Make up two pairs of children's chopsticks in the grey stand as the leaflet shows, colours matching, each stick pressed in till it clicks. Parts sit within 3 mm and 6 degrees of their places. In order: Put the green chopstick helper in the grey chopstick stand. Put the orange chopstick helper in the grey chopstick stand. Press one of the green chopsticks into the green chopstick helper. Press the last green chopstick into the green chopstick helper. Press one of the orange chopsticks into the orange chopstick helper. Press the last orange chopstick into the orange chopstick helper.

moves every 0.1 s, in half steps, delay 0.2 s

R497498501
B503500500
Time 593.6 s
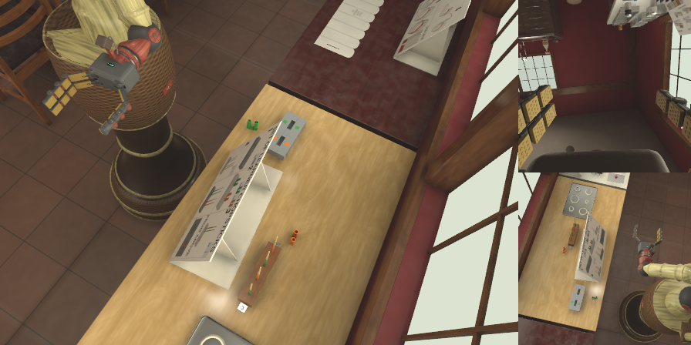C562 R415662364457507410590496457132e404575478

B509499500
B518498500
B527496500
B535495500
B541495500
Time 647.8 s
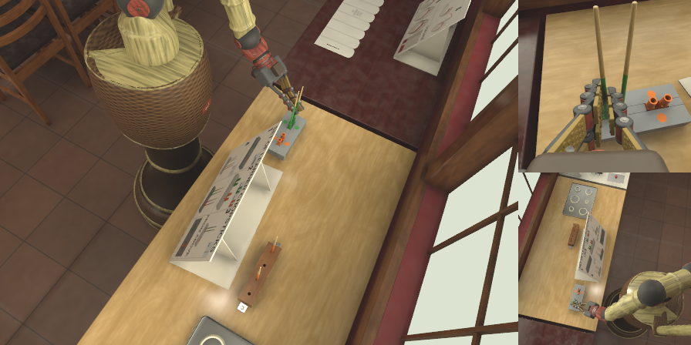C562 R551732435561561450437500422005e470592466

hold
R497496501502500501500
hold
hold
hold
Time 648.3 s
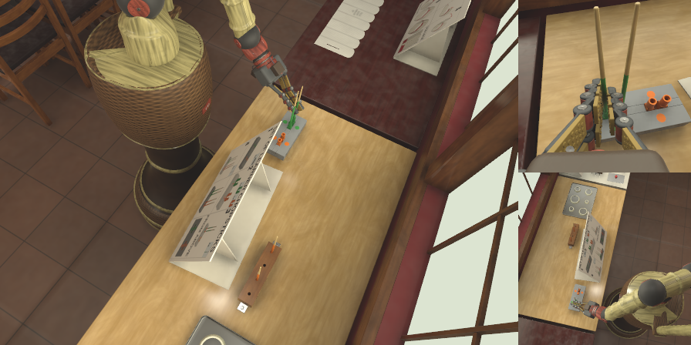C562 R551731435561562451437501423005e469591465

R498500499500500500500
R499502502500500500510e516504502
R499502502500500500505e516504502
Re510502502
hold
R496498499
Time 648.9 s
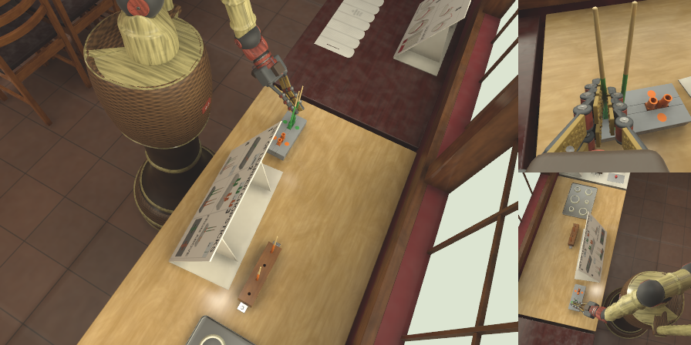C562 R551732435561562450437500423005e471591466

hold
hold
hold
hold
hold
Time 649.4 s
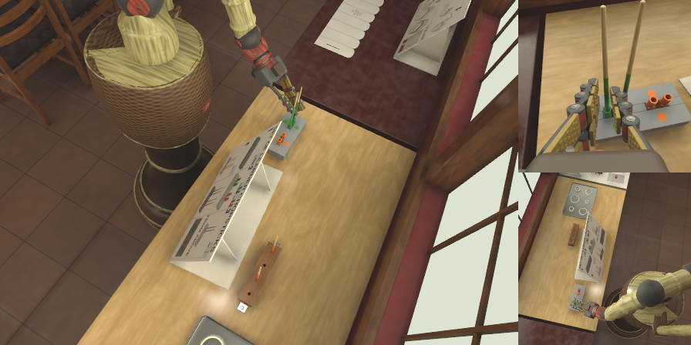C562 R551732435561562451437500423016e471591466

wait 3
R497498497
hold
R497498497
hold
hold
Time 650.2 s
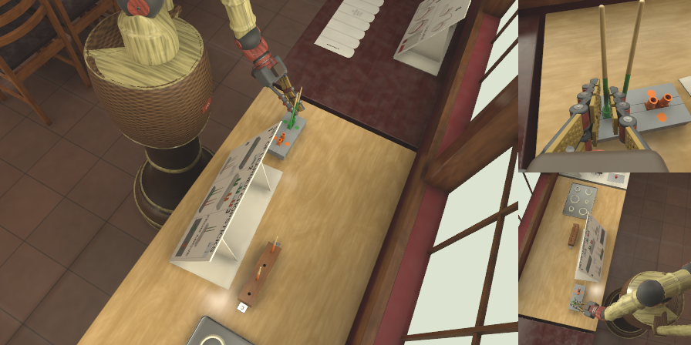C562 R551732435561562451437500423011e471591465

R478492513
R460484527
R445472537
R442458533500500500513
R451432516500502500500
R465406491500506500500
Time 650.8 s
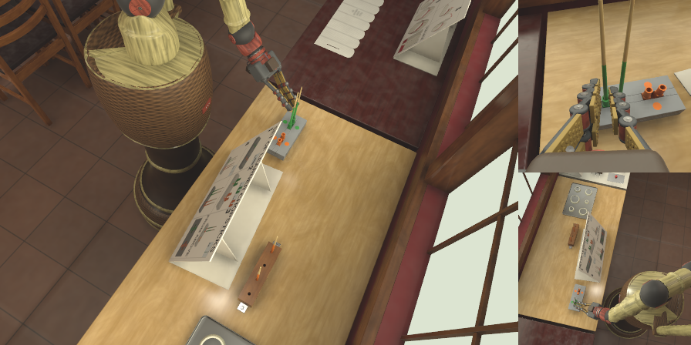C562 R545730440561562451437500422011e467588467

R481390465500514500500
R490390447500520500500
R499396431500528500500
R504402422497532501500
R508410413497534501500
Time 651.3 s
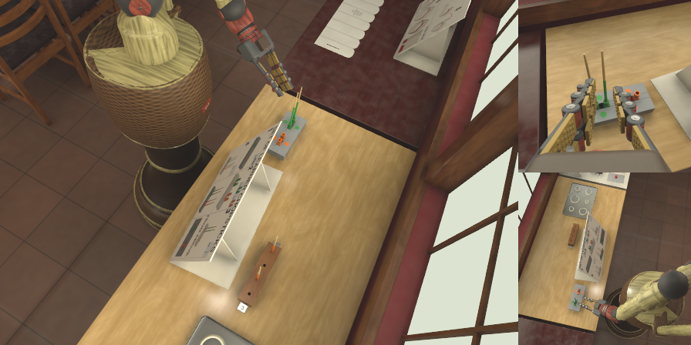C562 R538708437558562447432501427024e453571465

R511420404497536501500
R511434393498538499500
R511448387498540499500
R509464381498540499500
R511478378498540499500
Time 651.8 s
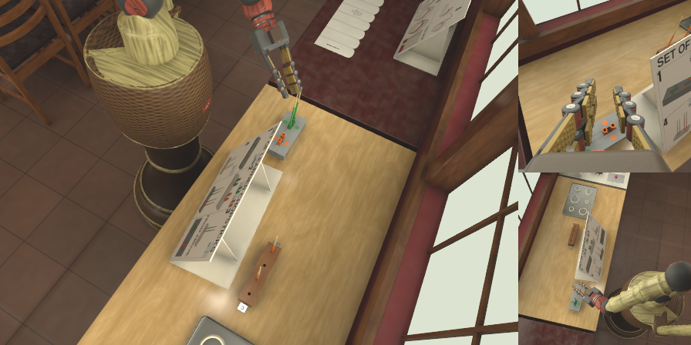C562 R540688415540562433414501449024e451559462

R507498376497540501500
R504514379497542501500
R502530383498542499500
R499540386498540499500
R495552391498538499500
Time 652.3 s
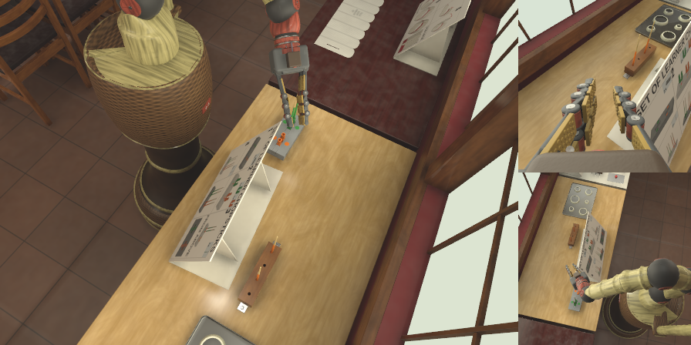C562 R542685386515563423402500480024e467560454

R493560395498538499500
R491568400498538499500
R490572404500536500500
R486578409500532500500
R483582410498530499500
